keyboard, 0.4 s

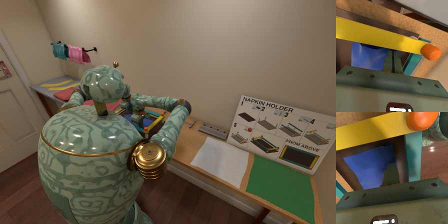R -179 655 768, 0 100 0, -52 0 -86, 0. L -278 650 943, 9 98 16, 47 -18 86, 2. Base. Camera 687, 0 57 82, 100 0 0

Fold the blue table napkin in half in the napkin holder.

L> z8
